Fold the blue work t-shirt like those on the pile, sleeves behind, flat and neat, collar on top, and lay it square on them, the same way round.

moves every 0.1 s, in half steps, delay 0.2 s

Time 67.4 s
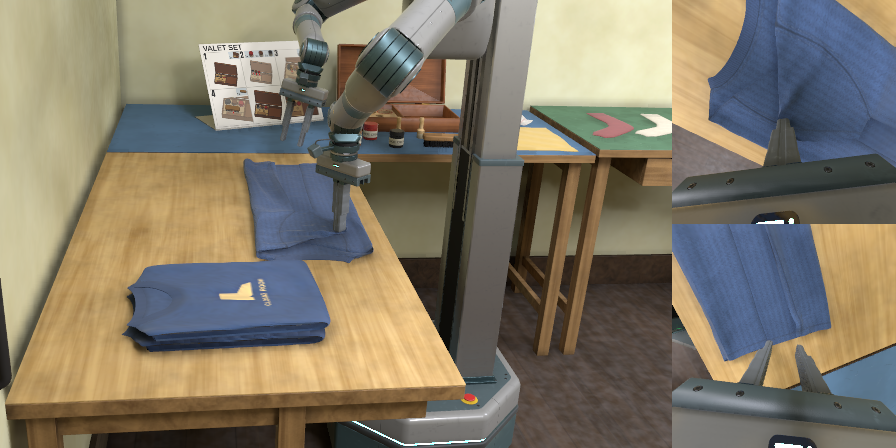C521 R475656807479598497406481529043e485569891 L511671678500600500427500568000e527559609

L498448508500506500510
L485446522500508500500
L479450532498508499504
L472458542500508500500
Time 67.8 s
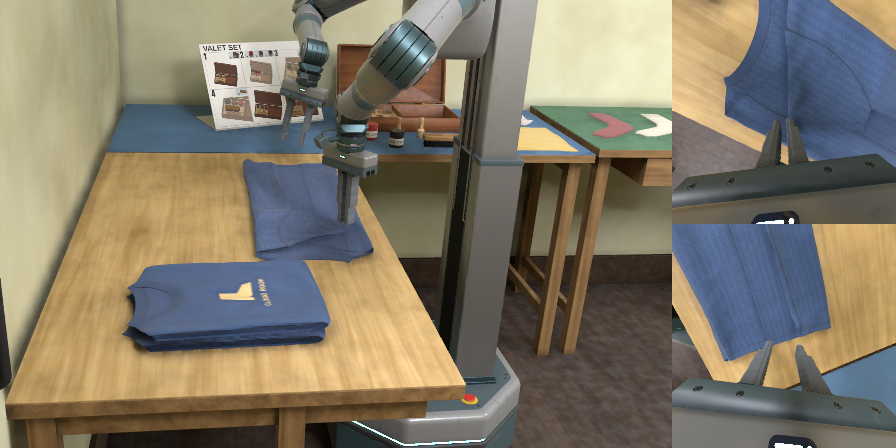C521 R475656807479598498406481529043e485569891 L513664677500600500428500570010e532555605

L468470549500508500504
L466478555500508500500e432502537
L468484555500508500503e430504542
L467486557500506500500e429502544
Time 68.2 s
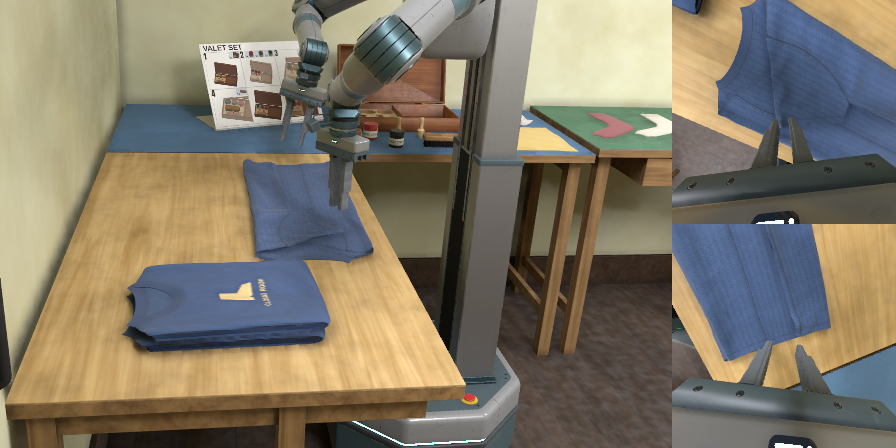C521 R475656807479598498406481529043e485569890 L508657683500600500432500573019e525553608

L469488558500506500503
L469490558500506500500
L470492559500506500503
L469494561499506502500
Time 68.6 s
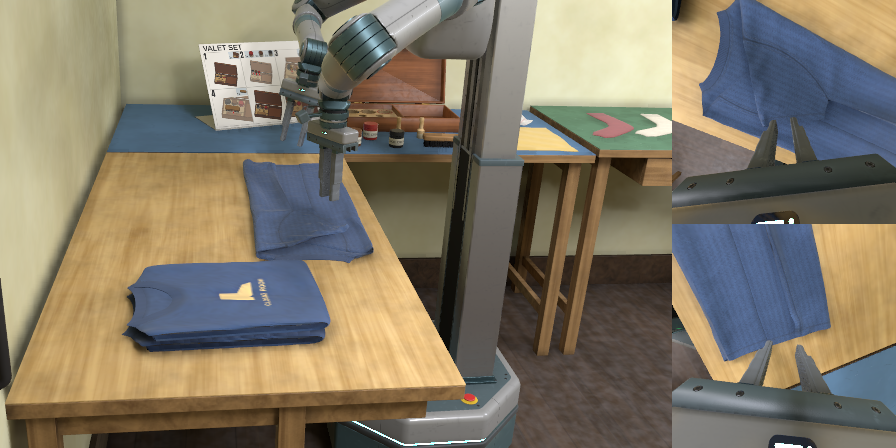C521 R475656807479598498406481529043e485569890 L503655692500600500434500575025e514554615

L470494559500506500500
L472496555
L475496548502504501503
L482498538
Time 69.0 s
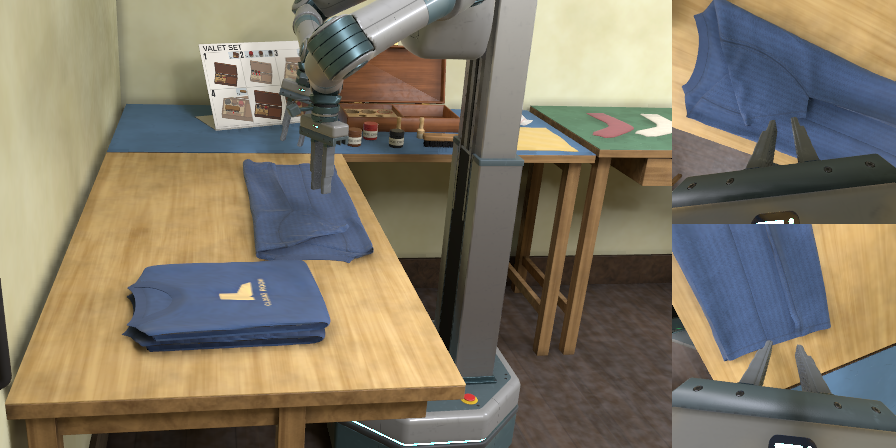C521 R475656807479598498406481529043e485569890 L497655702500600500437500578028e504556623

L487498527
L492498516500502500500
hold
hold
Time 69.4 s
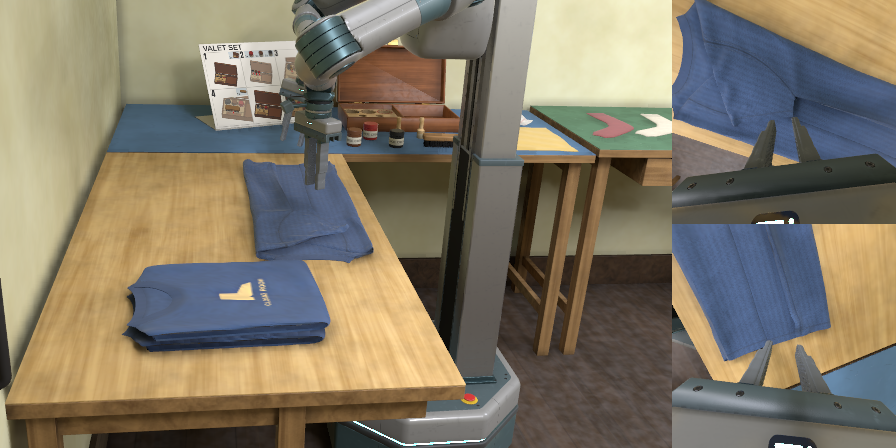C521 R475656807479598497406481529043e485569890 L494655708500600500438500579031e499557628

hold
hold
R504498500498506499500 L495498511
R509498500499512497500 L487498523499504502500
R513498500498518495500 L478496538499506502500
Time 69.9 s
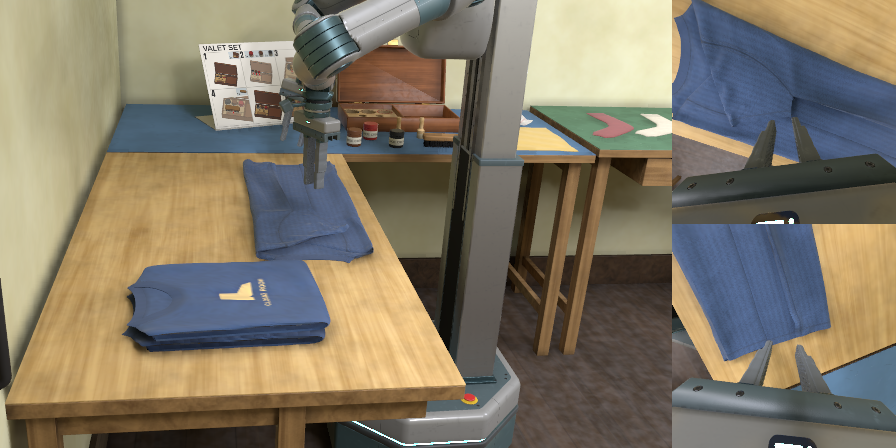C521 R475656807479598497406481529043e485569891 L494654708500600500439500579031e498557629

R517498501499524493500e498506495 L467496551500508500503
R522500501497532492500e498504495 L457494568500510500500
R525500503498538490500e500508496 L451494581500512500504
R528500502496542489500 L448494593500514500500
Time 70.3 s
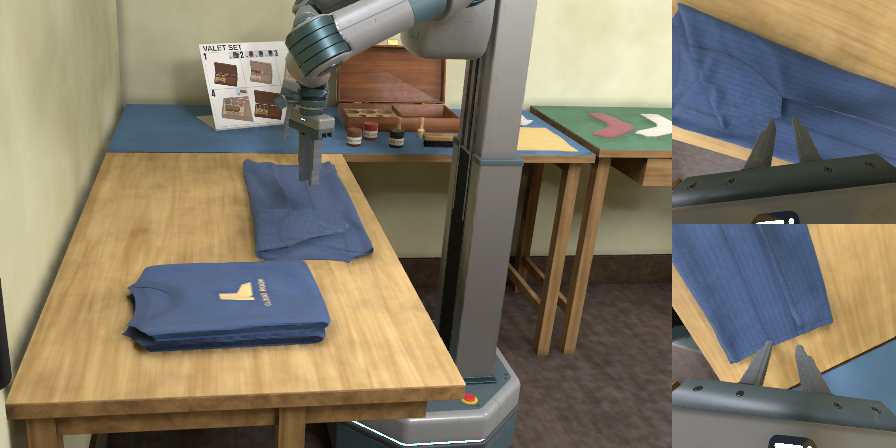C521 R477656807482598499409484539043e486570890 L489654715500600500441500581034e494557634

R528500502497542488500 L448494597500514500500
R528500502497542488500 L449496600502514501500
R526500501497542488500 L451496601502514501504
R526500501496544489500 L453496602502516501500
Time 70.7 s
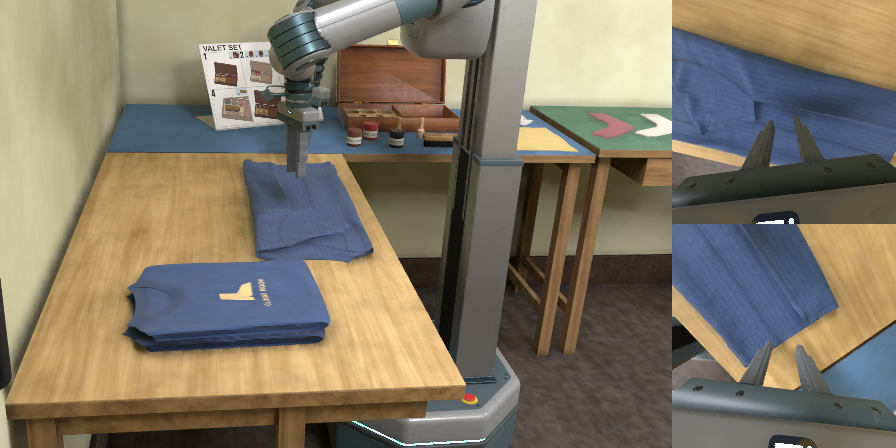C521 R481656807488599500420490559043e486571890 L481654729500600499447501585036e484558648

R524500500498544490500 L455496602502516501500
R524500500498544490500 L456498605502516501500
R524500500497542488500 L456498608500514500500
R522500499496540489500 L458498609499516502500e469498614
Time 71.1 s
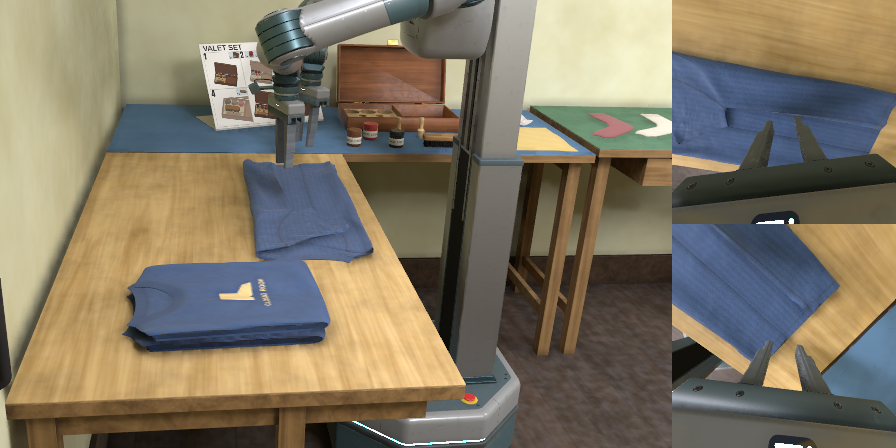C521 R484656808494600501436496577043e488573890 L473653745501600500455500589040e476558664

R522500499497538492500 L459500611499518502503
R524502500495534496500 L461500612497518501500
R522504499496530498500 L462504615497520501500
R522506499496528498500e515504509 L466508616498520499500
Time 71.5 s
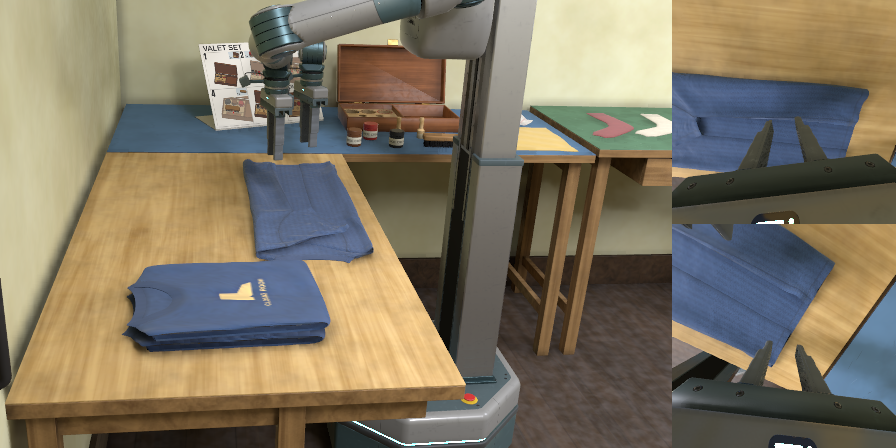C521 R488657808500600500455500589043e490575891 L465654763500600499463501593043e471558682

R521508499496528498500e514504509 L468512617498520499500
R519510498496528498500 L468516617497520501500
R517516497496530498500 L469522614497522501500
R513526495494526499500 L473538606496520500500
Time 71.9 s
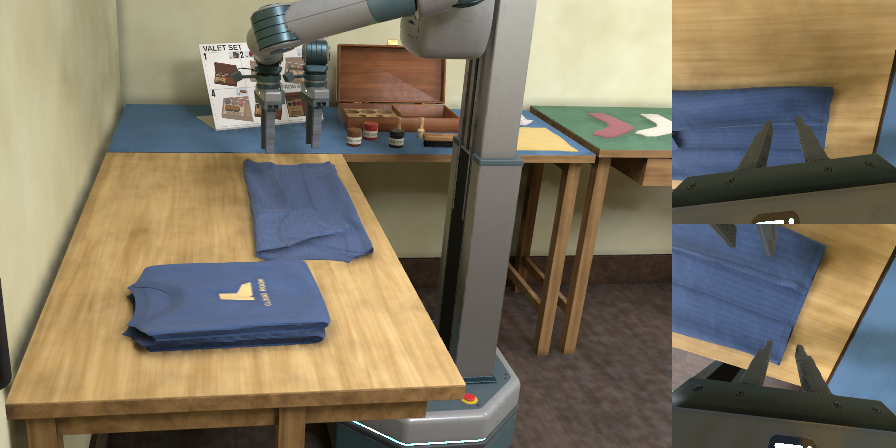C521 R491658808501600497470503595043e493576893 L459655782501600497474503596043e470560702

R511540496494522499500 L478554594496518500500
R508556497496514500500 L487568567
R504566495 L494574537497506501500
R503564495498504499500 L498568514
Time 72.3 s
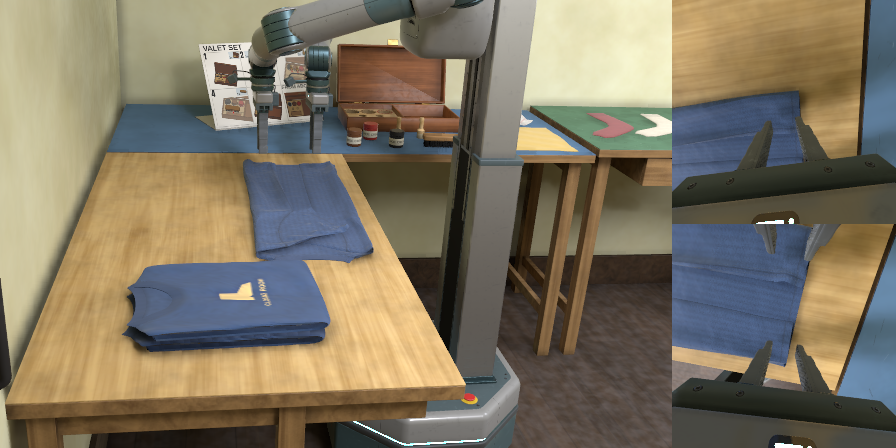C521 R493663808501600494484506599043e497579894 L454662799502600494485506599043e474564724

R502552496 L501556503
R501532498 L501534498
R503516499
hold
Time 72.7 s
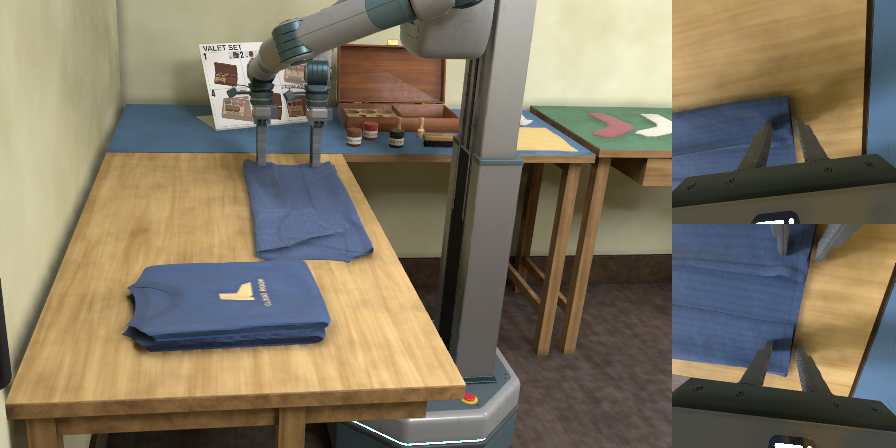C521 R493673807501600493486507599043e499583893 L453673803502600493486507599043e480571734

hold
hold
R503500499500500500496 L503500499500500500496
R503502499 L502502496
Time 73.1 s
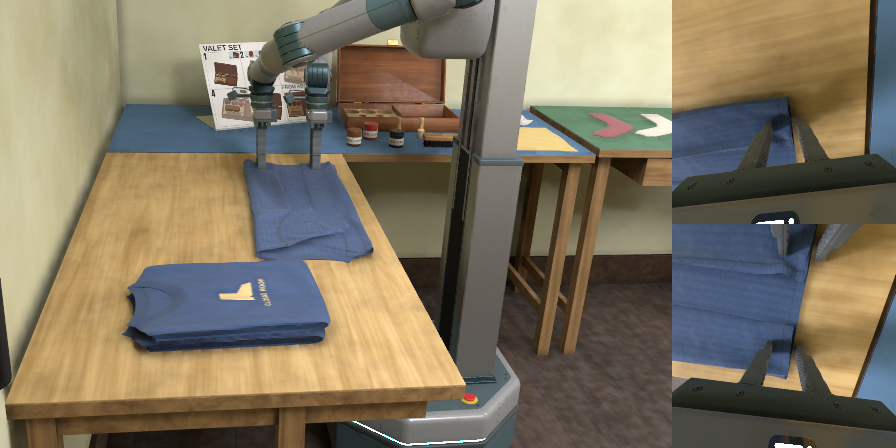C521 R493674807501600493486507599043e500584893 L453674803501600493486507599043e481573734

R504504497502500501495 L502504496502500501496
R504504497 L503504495
R504504495502500501496 L503504493502500501495
R503504495
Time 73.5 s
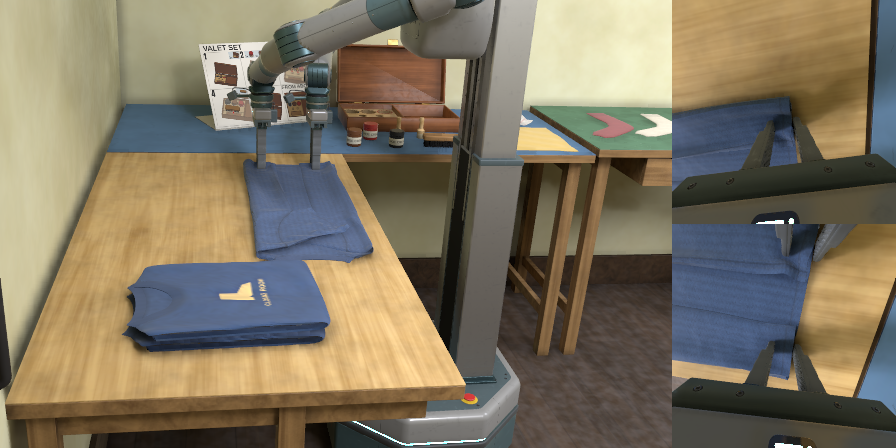C521 R493674807501600493486508599034e500584893 L453674802501600493486507599035e481573735

R503504495503500499496 L503504493500500500496
L503504493
R503504495502500501496 L503504493500500500495
L502504490
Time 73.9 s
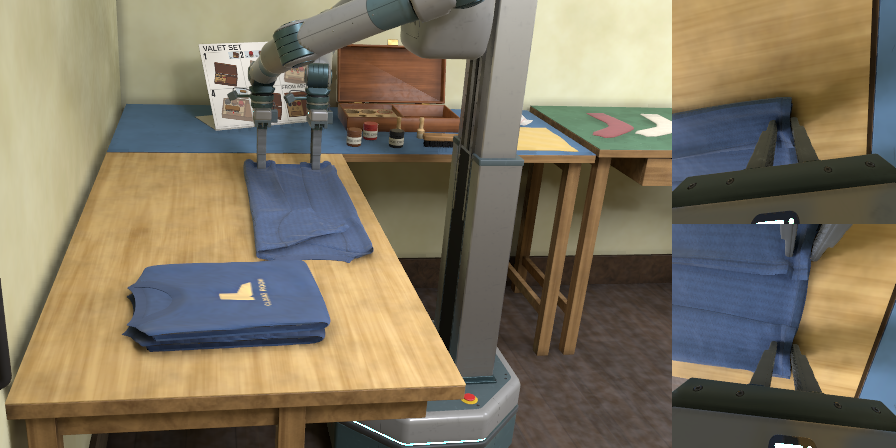C521 R493674806501600493486507599026e500584892 L453674802501600493486507599027e480573734

R503504495500500500495 L502504492502500501496
R503504493 L502504490
R503504495503500499496 L502504490500500500496
R503504493 L502504490
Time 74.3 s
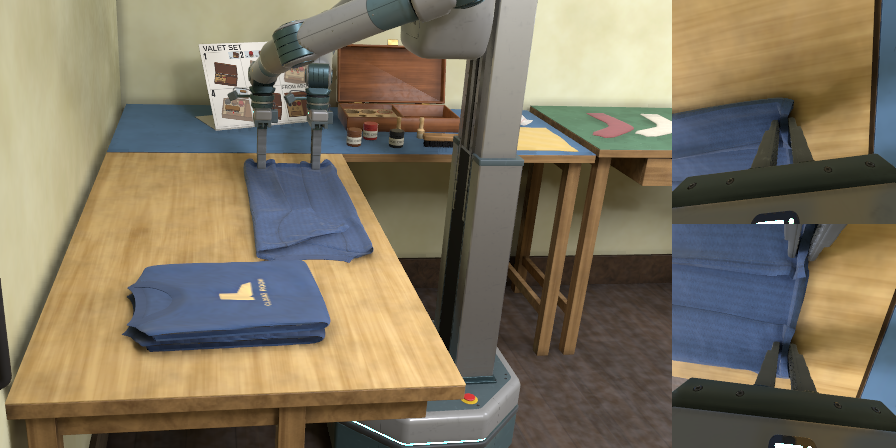C521 R493674805501600492487508599018e499585892 L454674801501600493487507599019e480573733

R503506495502500501495 L502504490500498500495
R503506493 L502504490
R504506495500500500494 L502504490500500500494
R503506495500500500494 L502504492500500500494
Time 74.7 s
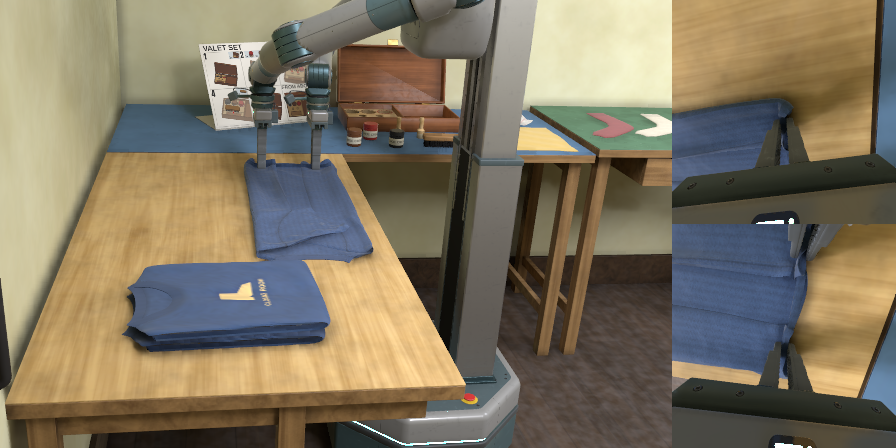C521 R493674805501600493487507599012e499585891 L454674800501600493486507599012e480573732

R504506495 L502504492
Re492498494
hold
hold
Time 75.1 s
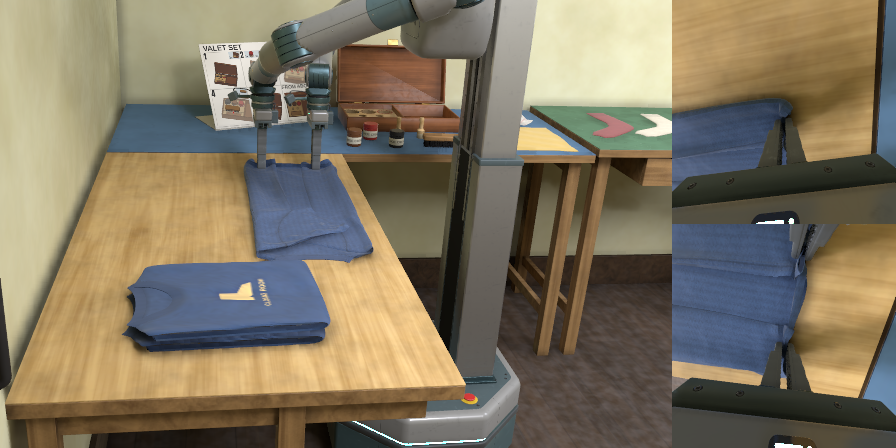C521 R493674804500600493487507599009e499586891 L454674800501600493486507599007e479572731

hold
R504506497
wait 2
R504494497503498499500 L501494494503500499500
R504482497 L502482492
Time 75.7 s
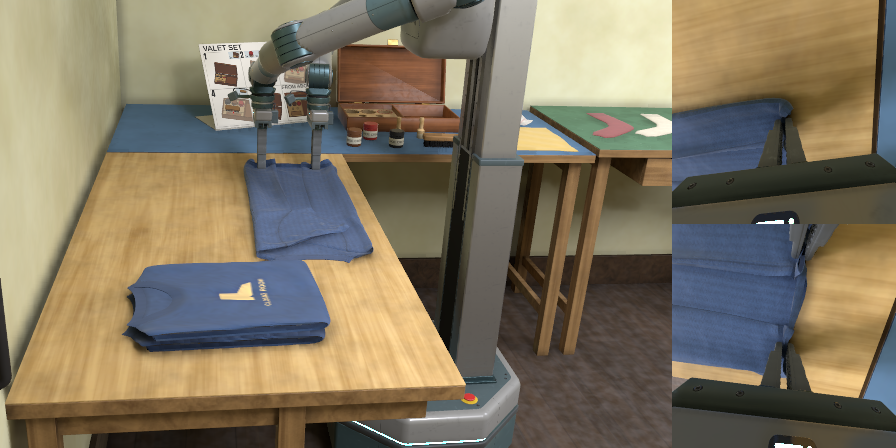C521 R493674804500600493487507599009e498585890 L454674800501600493486507599007e479572731

R504464495504500500500 L502462490504500500500
R503444493506500501500 L502444490506500501500
R506426487508500502500 L502426486508500502500
R506416483508500502500 L504414482508500502500
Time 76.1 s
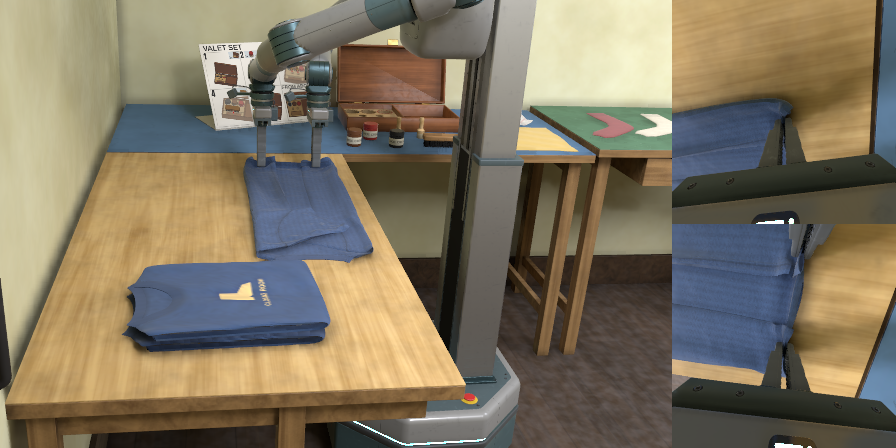C521 R494671804501600494486506599007e497585890 L454671799501600494486506599006e478571728

R506410478510500502500 L504408478508500502500
R505408476511500501500 L504406473508500502500
R506408472511500501500 L506408468509500500490
R507410466509500500500e437492440 L507410461509500500500e477448432
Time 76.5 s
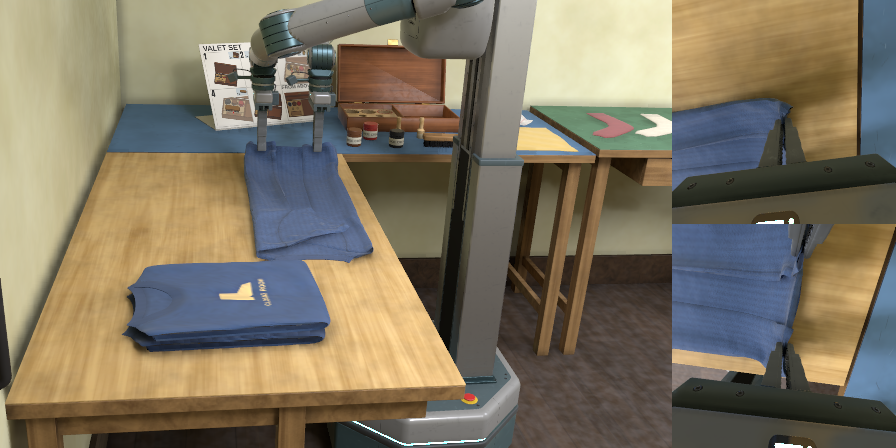C521 R494657801500600499486501599007e492584887 L454658796500600499486501599006e473565719

R509412458509500500500e433494427 L508412455509500500500
R509414451508500502500e421480415 L507414452508500502500
R509418447511500501500e404460402 L508416449508500502500
R507420446511500501500e396436392 L509418447509500500500
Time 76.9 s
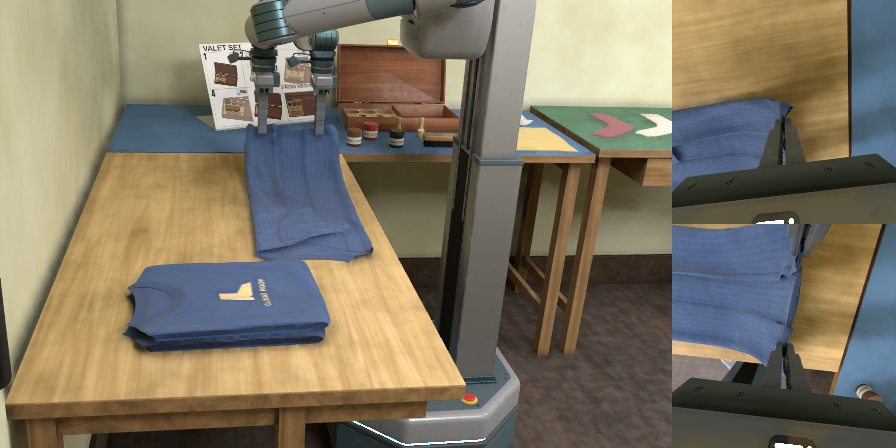C521 R495643796500600503486497599007e483583878 L455643790499600504486496599006e469556708

R508422444513500501500e392418381 L509420442511500501500
R511422443513500501500e397404375 L510422441511500501500
R513424440513500501500e405394368 L512426437513500501500
R514426436513500501500e416384364 L512428435513500501500
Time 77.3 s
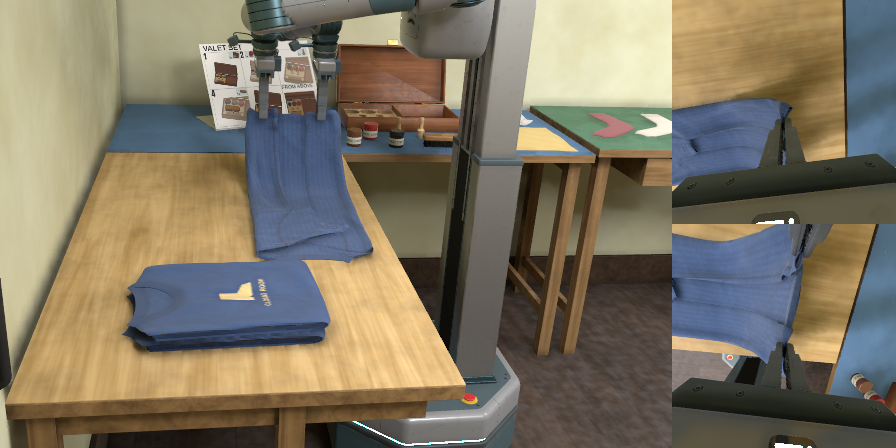C521 R496630787498600509487491599007e468575861 L456630782498600509486491599006e467549694

R514432432515500500500e428376356 L512434431513500501500
R513438429515500500500e443372357 L511440428514500502500
R512450431515500500500e460384367 L511450428513500501500
R512458437513500501500e477412388 L511458434513500501500
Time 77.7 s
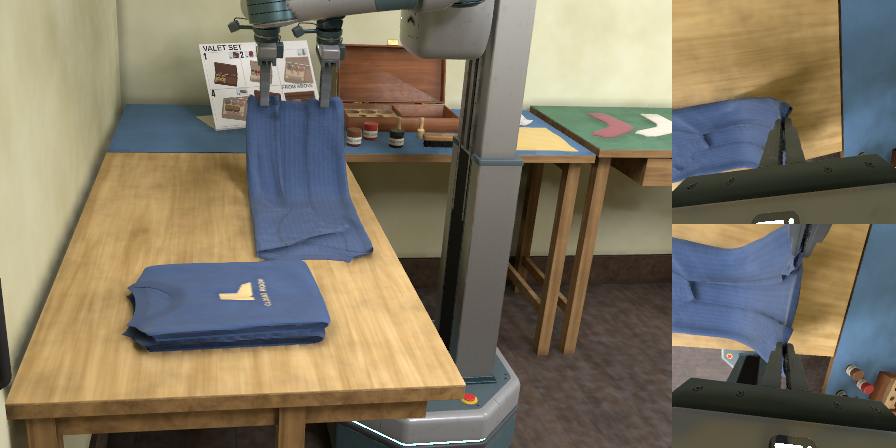C521 R497619777497599516486484598007e453558838 L457619771497599516486484598006e468543679

R510468450509500500500e491438414 L511468448509500500500
R509478462507500499500e496454438 L509478462506500501500
R506486478e499470464 L506486478504500500500
hold
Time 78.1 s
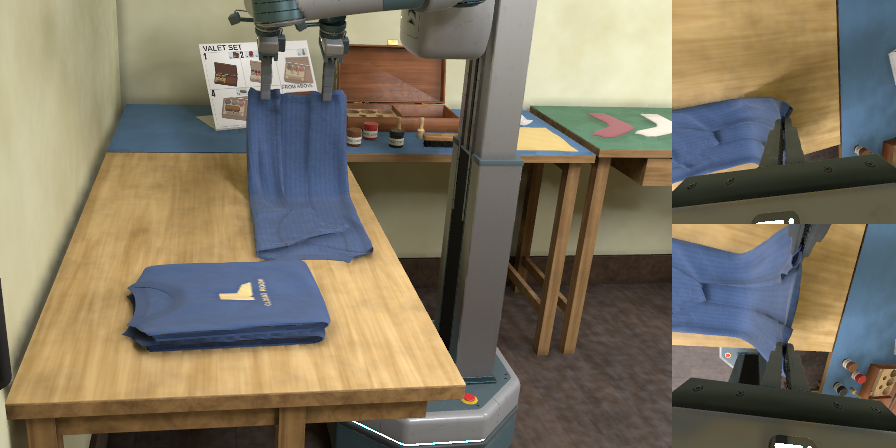C521 R499612767497597523487477596007e448542818 L459613761497597523487477596005e472540664

hold
hold
hold
hold
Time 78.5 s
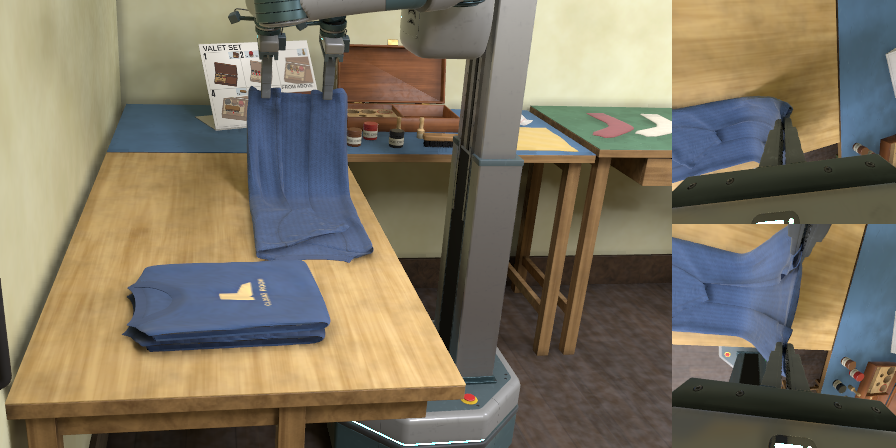C521 R499611765497597524487476596007e448538813 L459612759497597524487476596005e474539660

hold
B500504500
B500514500
B500527500
B501539499
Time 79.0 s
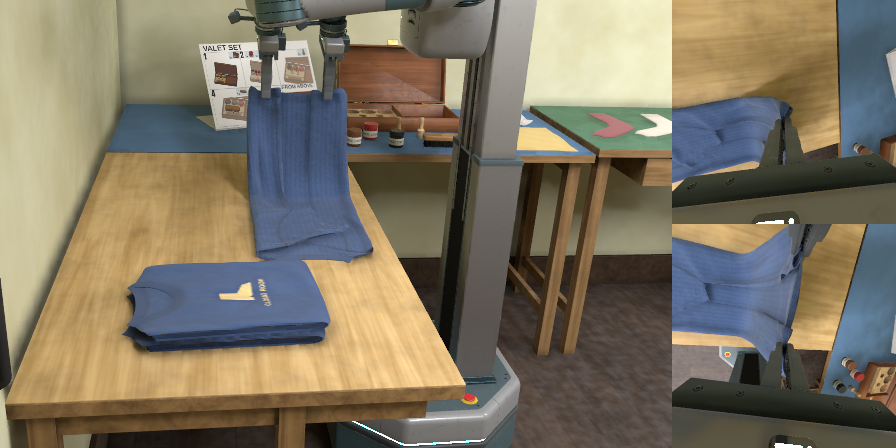C521 R499611764497597524486476596007e448538812 L459612759497597524486476596005e474539659

R506498487502500501500 B501549499
R504498491 B500556500
B500561500
B501563499
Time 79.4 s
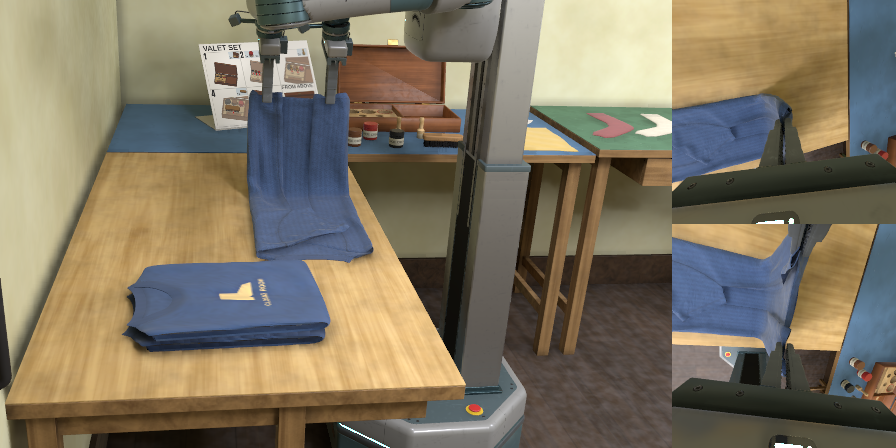C521 R501611749497597524487476596007e450538796 L461612744497597524487476596005e476539643

B501562499
B501559500
B500553500
B500546500
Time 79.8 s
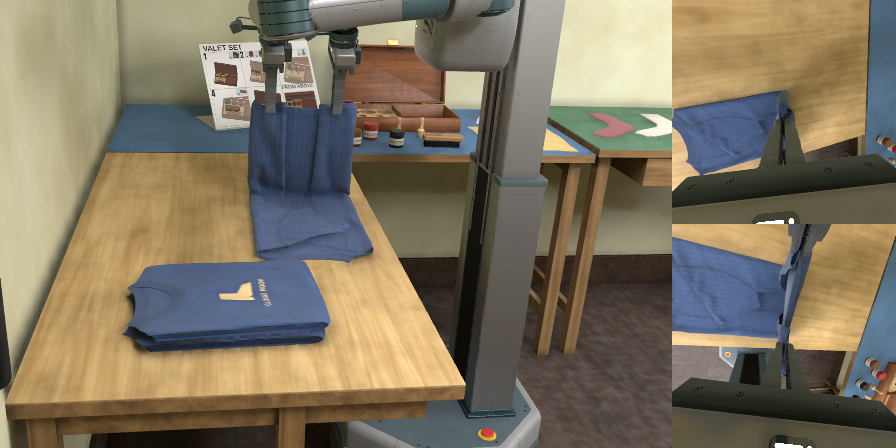C521 R505611722497597524487476596007e454538770 L465612716497597524487476596005e479539617

B500536500
B501524500
B500511500
hold
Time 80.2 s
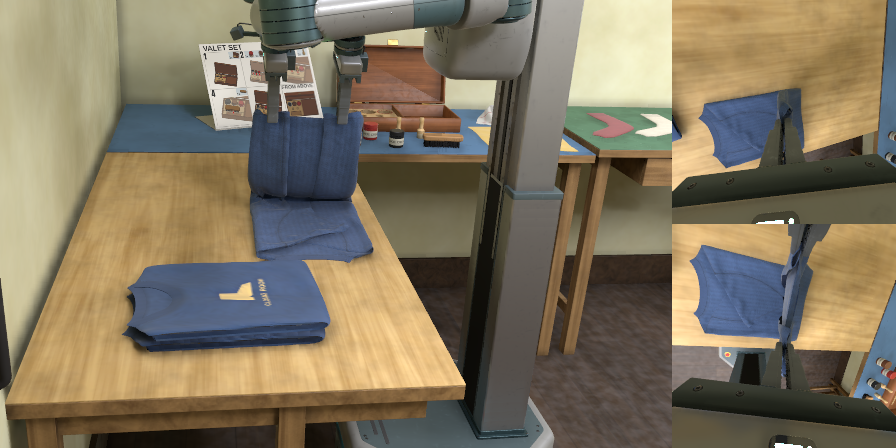C521 R508611700497597525487475596007e457538750 L468611695497597525487475596005e482539597

hold
hold
hold
hold
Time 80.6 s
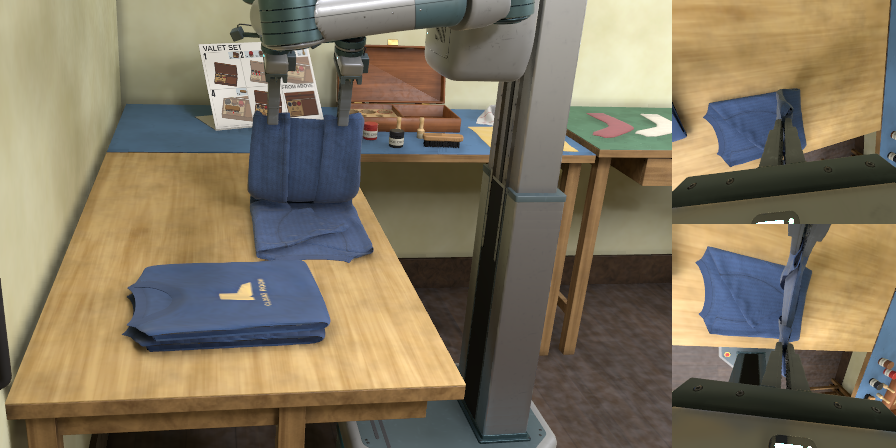C521 R508611699497597524487476596007e457538747 L468612694497597524487476596005e482539594

hold
hold
hold
hold
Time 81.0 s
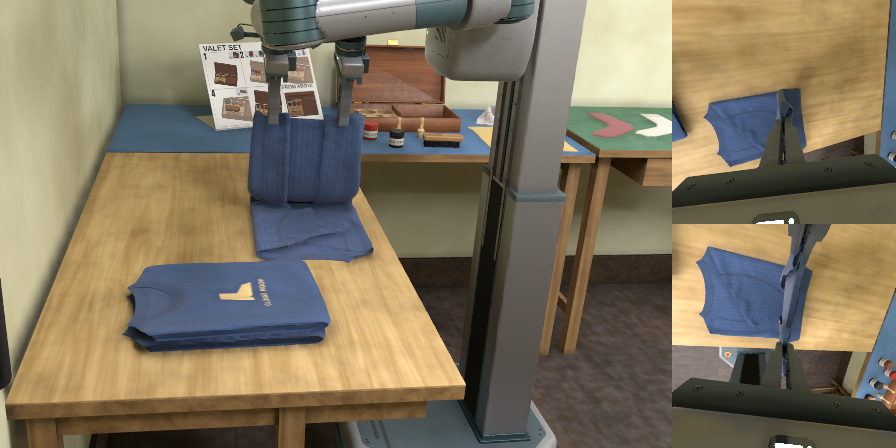C521 R509611698497597524487476596007e457538747 L468612693497597524487476596005e483539594

hold
hold
hold
hold
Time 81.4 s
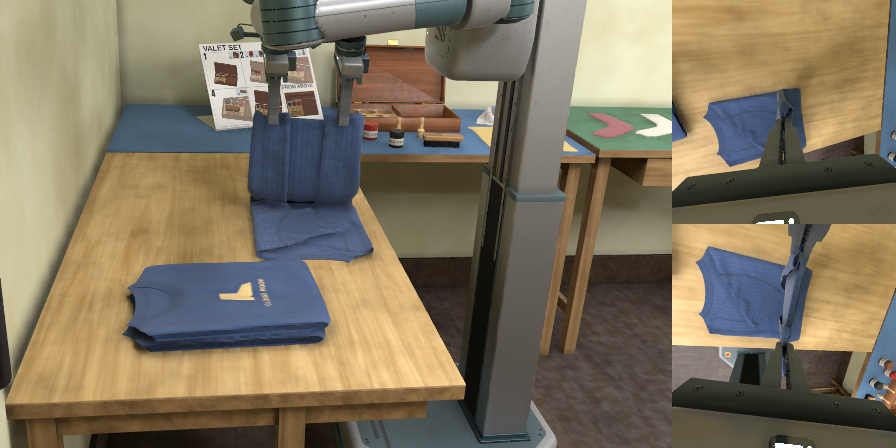C521 R509611699497597524487476596007e457538747 L468612693497597524487476596005e483539594

R503502493 L504502491502500501500
R506506483502500501500 L506506483504500502500
R508514468504500502500 L509514467508500502500
R509520456506500501500 L510520454511500501500
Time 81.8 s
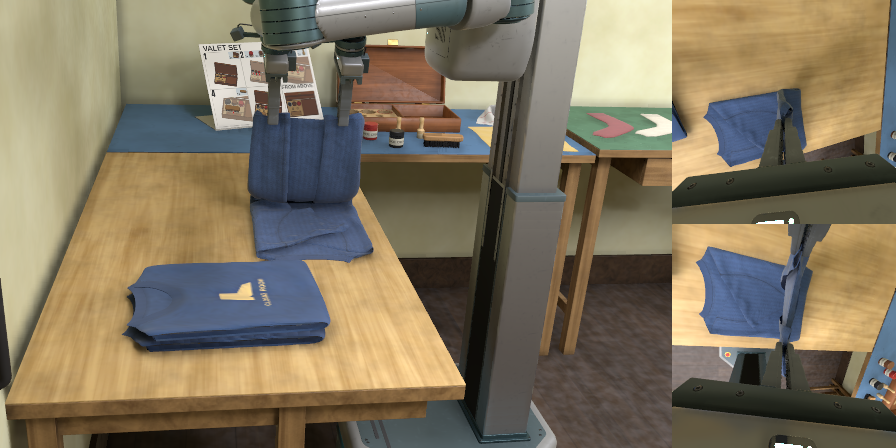C521 R508612699497597524487476596007e457538747 L468612693497597524487476596005e483539594

R511530443506500501500 L514528442514500502500
R512538435508500502500 L512536435516500503500
R512546433508500502500 L513544433519500502500
R513550433508498502500 L513550433519498502500
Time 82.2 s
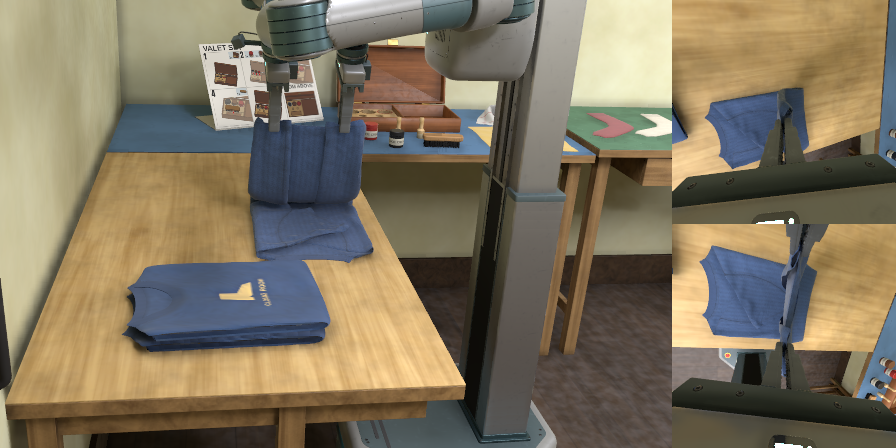C521 R509615692497596527487473595007e458541738 L469615687496596529487471595005e488543584

R512556437510498502500 L512556437519498502500
R512560442510500502500 L512560442519500502500
R510564445510500502500 L509564447518500504500
R508566451508500502500 L508568449518500504500
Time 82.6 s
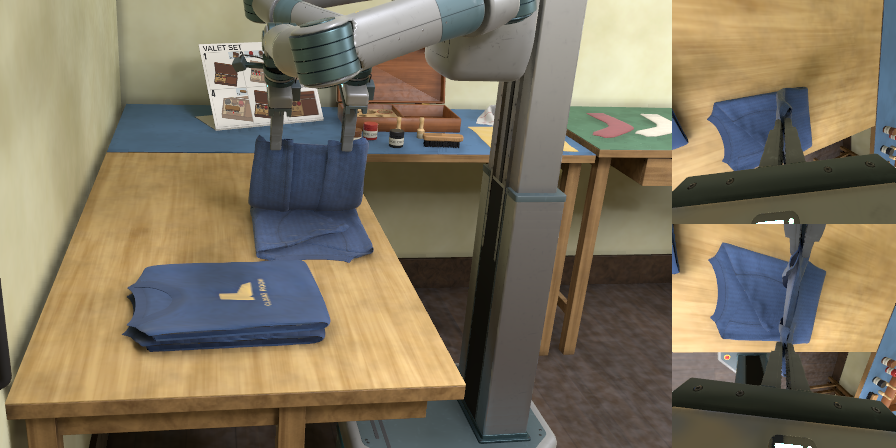C521 R511623681496595532487468594007e462546725 L471623676495592539487461591005e499550570

R509570453508500502500 L509570453518500504500
R508572455508500502500 L508572455518500504500
R509574458 L509574458518500504500
R508574460505500503500 L509576458516500503500
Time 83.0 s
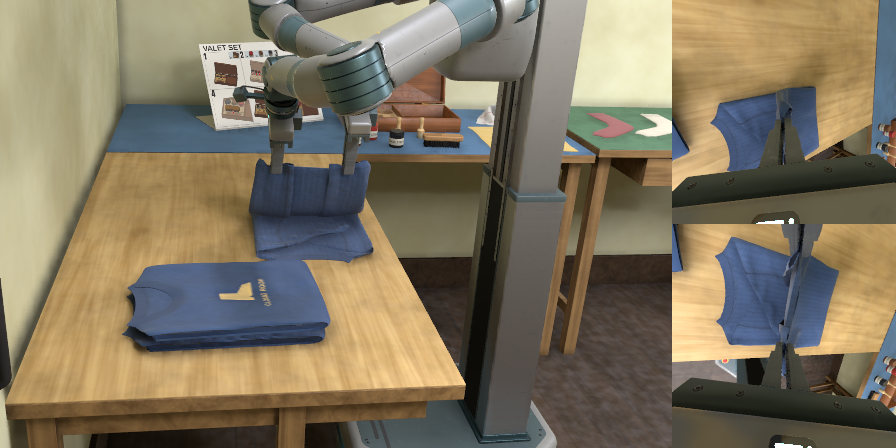C521 R512634673495593538487462592007e467554714 L473634667494587548488451587005e511558559

R506576463505500503500 L509576462517498501500
R507578466505500503500 L507578466517498501500
R505580469504500502500 L505580469516498503500e538534489
R506582472504498502500 L505580471514500502500e532538497
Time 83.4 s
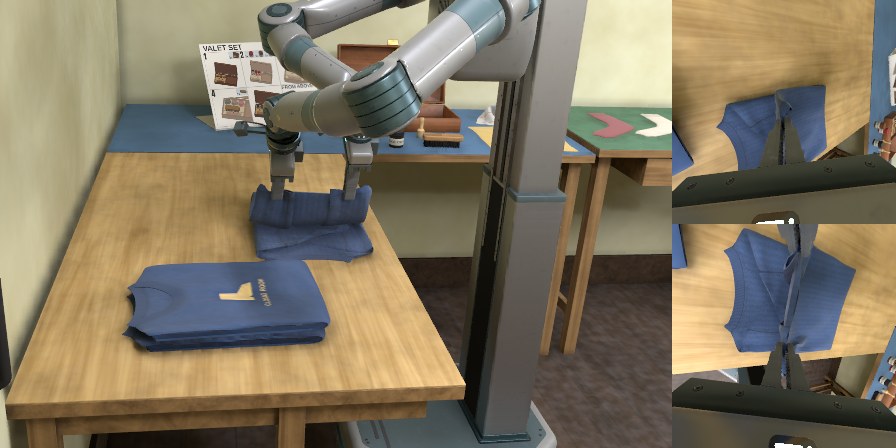C521 R513646665495591542488458590007e474561706 L474646660492582556489443581005e521564554

R506576478 L504574478512500503500e526536501
R503568484 L504564482510500502500
R503554488500500500500 L503552488507500503500
R503542493e523532493 L503538493505500503500
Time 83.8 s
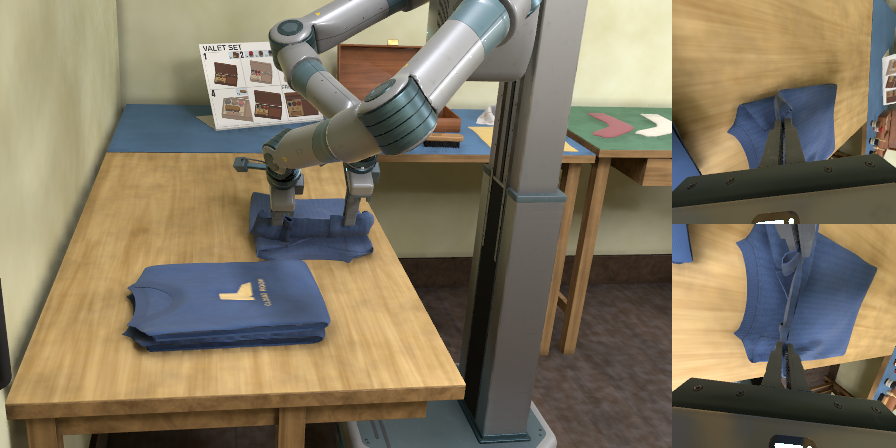C521 R514659661494589545488455588007e480569701 L474659655492577563489436576005e527570553

R504524497e514522498 L504522497
R503512499e509516500
hold
hold
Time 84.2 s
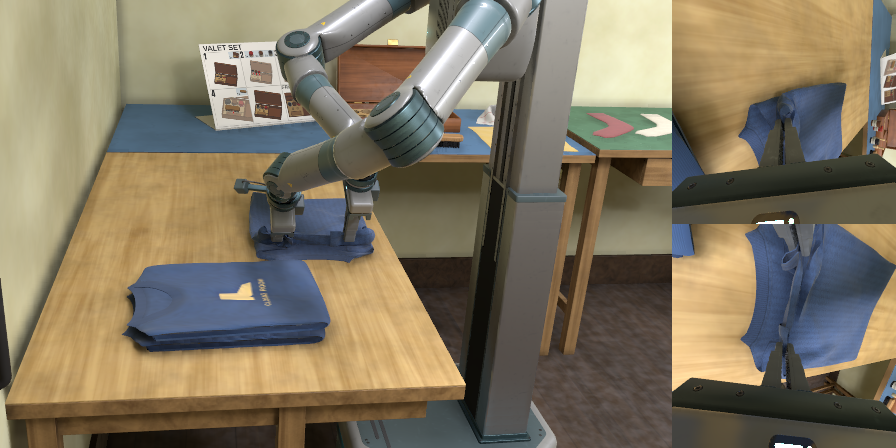C521 R514667659494589545488455588007e484574699 L475666653491575566490433574005e530574553

L501498503
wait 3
R503498504 L502496505501500498500
hold
hold
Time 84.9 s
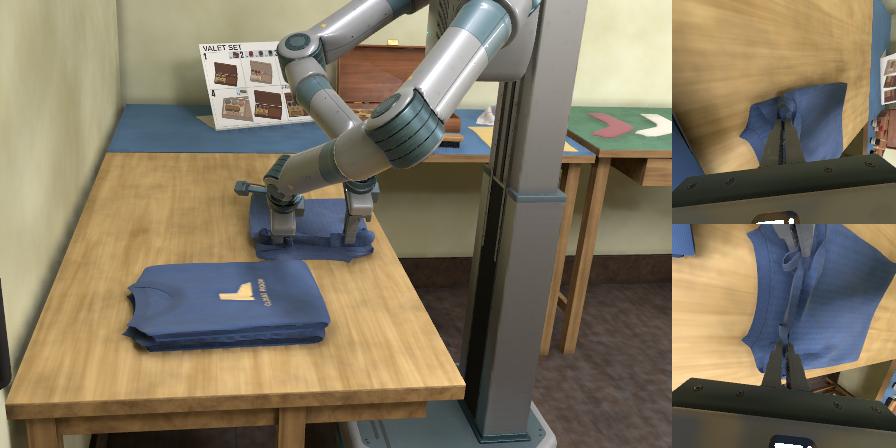C521 R514668658494589545488455588007e484575699 L475667653490574566490433574005e530575553

hold
R501498503 L501498503
hold
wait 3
R501498503500500500519 L503498504499500502521
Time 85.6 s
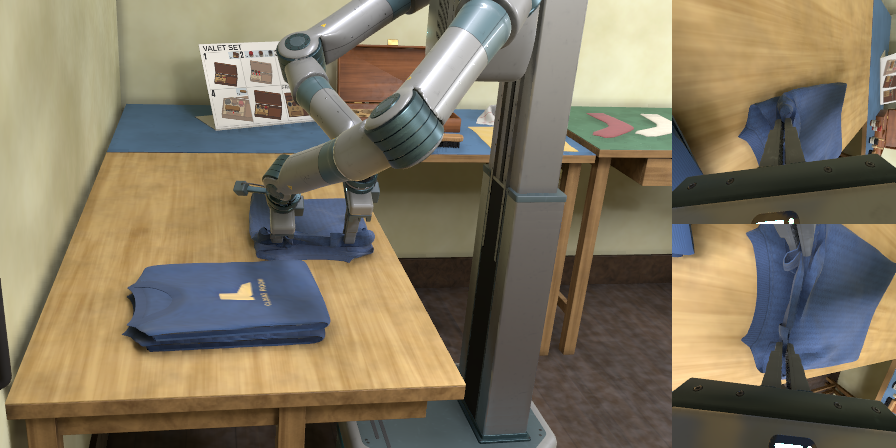C521 R514667659494589545488455588007e484575699 L474667653491574566489433574005e530575554

hold
hold
hold
hold
hold
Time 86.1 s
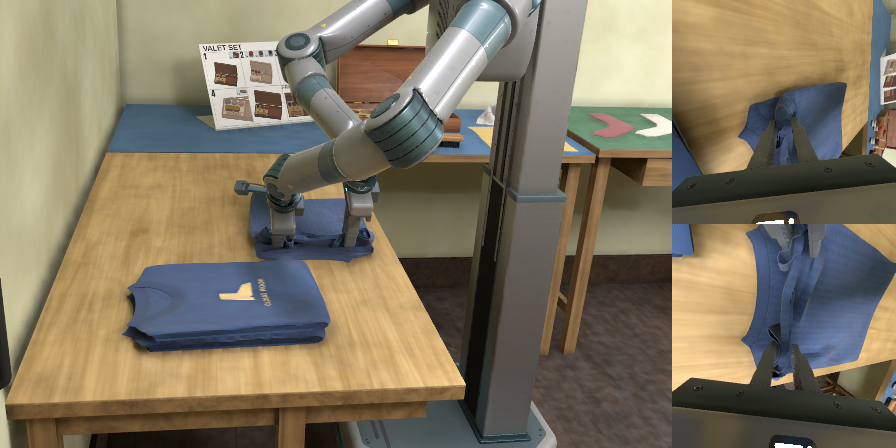C521 R514667659494589545488455588026e484575699 L475667653491574566490433574026e530575554

hold
R504498495497500501500 L503498495
R503498488496500500500 L503496488
R506496478492500498500 L505494476
R505492469487500499503 L506490468500500500503
R509484462483500499500 L508482460496500498500
R508474460477500498500 L509470458492500498500
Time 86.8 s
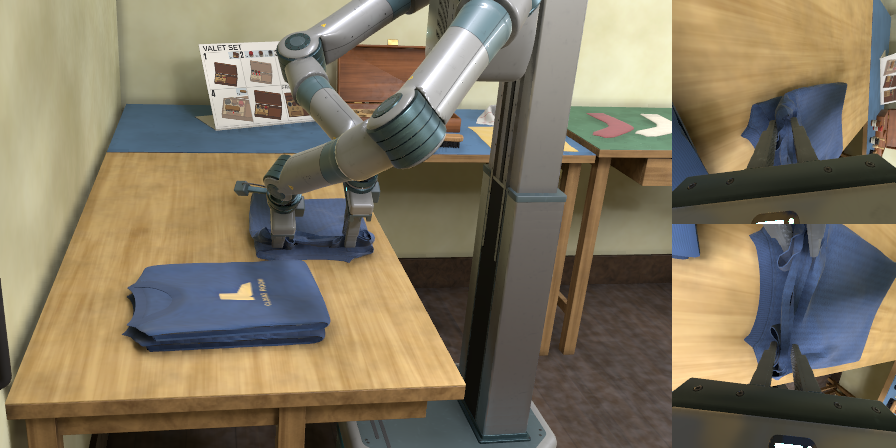C521 R515667657494590543488457589026e485575699 L475666652491574566490433574026e531574553

R506464468475500497500 L507460466484500497500
R504456478475500497500 L506454478478500496500
R501452494478500496500 L504454495469500496500e457448502
R501452507479500497500 L500456509462500496500
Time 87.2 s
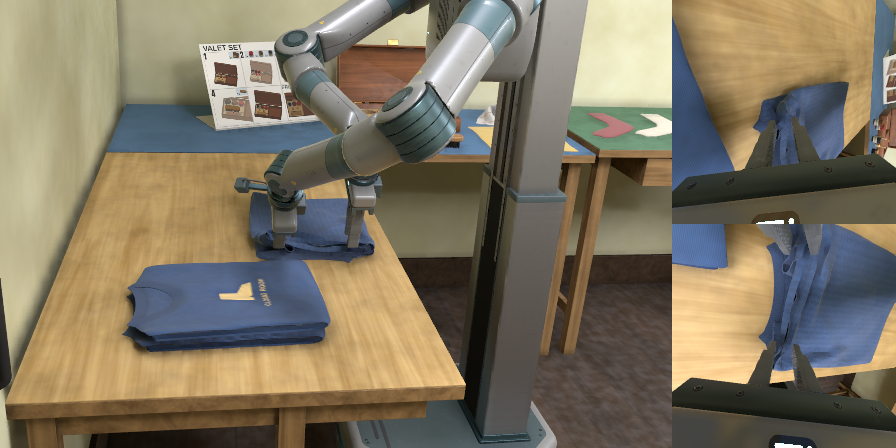C521 R516664651495594533487467593029e483573701 L476663645491577564489436576029e534570549

R501458518484500497500 L498462519462500496500
R498464523487500499500 L495470524467500496500
R498474523492500498500 L496478522475500497500
R500480520494500499500e481486526 L497484521481500498500
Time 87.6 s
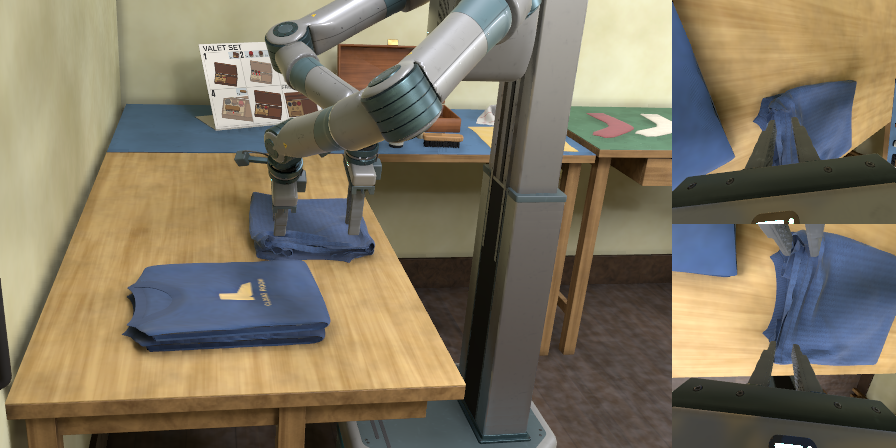C521 R516657650497598521487478597029e477570707 L476656645493587549488451586029e526563550

R500488513e486486516
Re492492507
hold
R503498504
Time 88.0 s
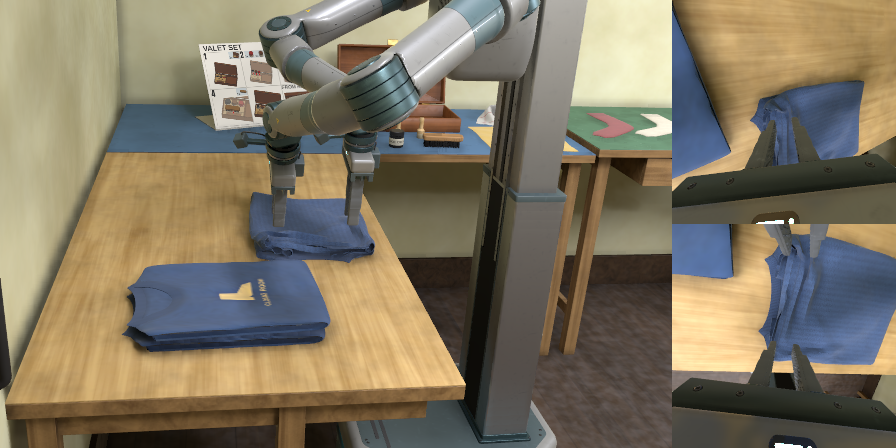C521 R515653653497598517486483598029e474568712 L475653648495592538487462591029e519561554

hold
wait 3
L503498504
hold
hold
